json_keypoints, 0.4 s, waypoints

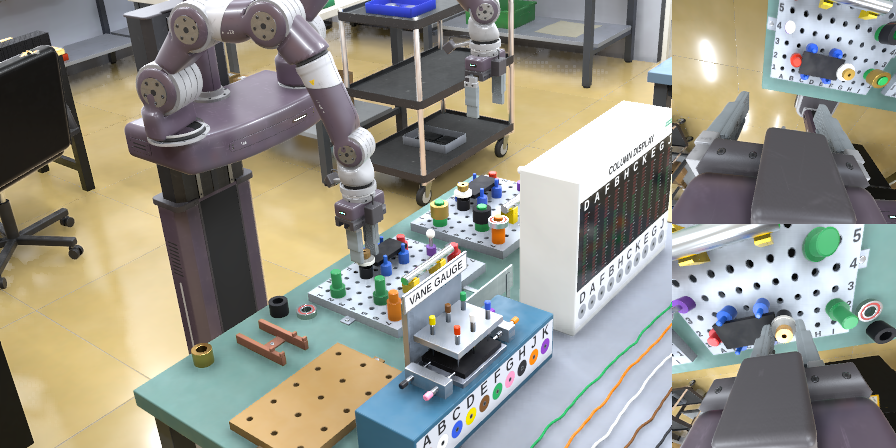R 441 -70 74, 1 0 -100, -3 -100 0, 33. L 403 424 215, 0 0 -100, 0 -100 0, 94. Base. Camera 1440 -1141 892, -63 63 -46, 74 67 -10
{"right": {"points": [440.1, -69.6, 194.2, 441.5, -43.2, 74.2, 440.1, -95.9, 74.2]}, "left": {"points": [403.6, 423.8, 335.4, 403.4, 366.6, 215.6, 403.4, 480.6, 215.3]}, "base": [0.0, 0.0, 0.000]}

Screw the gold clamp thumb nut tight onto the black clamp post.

{"right": {"points": [440.3, -70.4, 193.6, 420.1, -53.2, 73.7, 460.9, -86.5, 73.6]}, "left": {"points": [403.5, 423.1, 335.6, 403.4, 366.0, 215.7, 403.4, 480.0, 215.6]}, "base": [-0.2, 0.1, 0.000]}
